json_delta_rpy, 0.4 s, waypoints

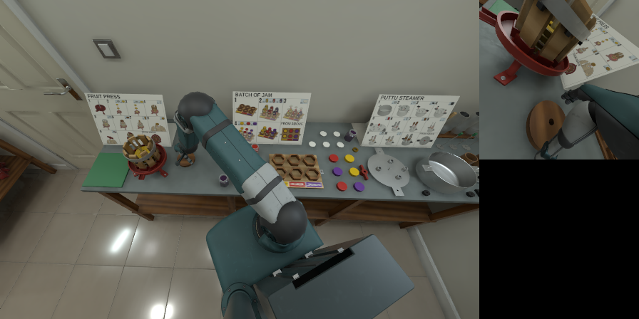R 624 196 45, 0 -5 -100, 93 37 -2, 96, tips 15 -9 124, 23 117 119, 4 118 124. Base. Head -25 58. Camera 3 144 891, 48 -22 -85, -42 -91 0

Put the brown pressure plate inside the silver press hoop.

{"arm": {"position": {"x": 0.9, "y": 0.5, "z": -31.8}, "rotation": {"roll": -0.1, "pitch": 0.0, "yaw": 0.0}, "thumb": {"thumb_x": 0.0, "thumb_y": 0.1, "thumb_z": 0.4}, "index": {"index_x": -0.1, "index_y": 0.0, "index_z": 0.2}, "middle": {"middle_x": 0.1, "middle_y": -0.1, "middle_z": 0.1}}, "head": {"pan": -0.1, "tilt": 0.0}}
